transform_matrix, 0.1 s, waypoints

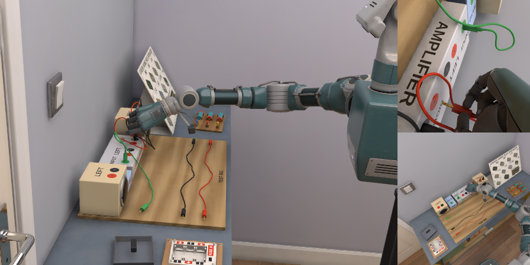R 772 -264 103, 79 -27 -55, 32 95 -1, 0, tips 18 38 105, 18 60 107, 6 45 63, -10 43 56, -22 41 51. Base. Camera 379 1306 776, 9 -92 -38, -99 -13 6
matrix: -0.520 0.322 0.791 0.772 0.170 0.947 -0.274 -0.264 -0.837 -0.008 -0.547 0.103; gripper: 0.000; thumb: 0.018 0.038 0.105; index: 0.018 0.060 0.107; middle: 0.006 0.045 0.063; ring: -0.010 0.043 0.056; little: -0.022 0.041 0.051
base: 0.000 0.000 0.000

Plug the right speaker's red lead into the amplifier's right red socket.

matrix: -0.504 0.321 0.801 0.769 0.164 0.947 -0.277 -0.265 -0.848 -0.008 -0.530 0.097; thumb: 0.018 0.042 0.103; index: 0.019 0.056 0.105; middle: 0.007 0.045 0.063; little: -0.021 0.041 0.051
